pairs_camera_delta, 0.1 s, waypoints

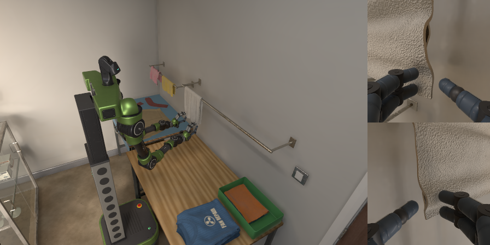R 100 28 1870, 65 -74 15, -48 -56 -68, 26, tips 0 -22 146, 12 21 146, -12 21 146. L 12 -69 2033, 80 -60 -8, 48 55 68, 26, tips 0 22 145, 12 -21 147, -12 -21 146. Base. Camera 1349, 3 -84 -54

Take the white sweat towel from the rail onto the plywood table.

R: position x=+7 y=-15 z=-5 grip=+1 thumb thumb_x=+0 thumb_y=+0 thumb_z=+0 index index_x=+0 index_y=+0 index_z=+0 middle middle_x=+0 middle_y=+0 middle_z=+0 | L: position x=+7 y=-15 z=-6 rotation rx=+0.0 ry=-0.1 rz=+0.1 grip=+1 thumb thumb_x=+0 thumb_y=+0 thumb_z=+0 index index_x=+0 index_y=+0 index_z=+0 middle middle_x=+0 middle_y=-1 middle_z=+0 | base forward=+0 left=+0 turn_left=+0.0
